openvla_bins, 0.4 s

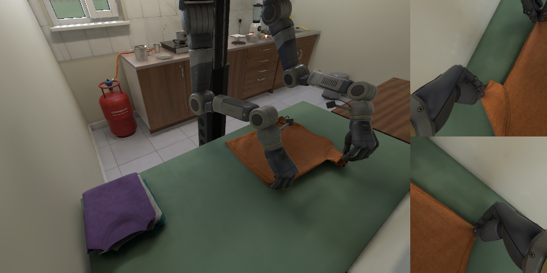R 256 157 635, 2 79 61, 50 52 -69, 0, tips 16 38 125, 17 51 125, 4 46 125, -13 47 121, -27 49 109. L 522 77 688, 1 79 61, 10 -61 79, 0, tips 16 -40 124, 24 -51 126, 3 -47 126, -13 -47 122, -28 -49 110. Base. Camera 1354, -2 -79 -61

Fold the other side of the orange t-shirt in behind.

128 124 125 128 126 127 1 128 128 128 128 128 128 128 128 128 128 128 128 128 128 128 144 118 123 128 108 112 0 128 128 128 128 128 128 128 128 128 128 128 128 128 128 128 128 128 128
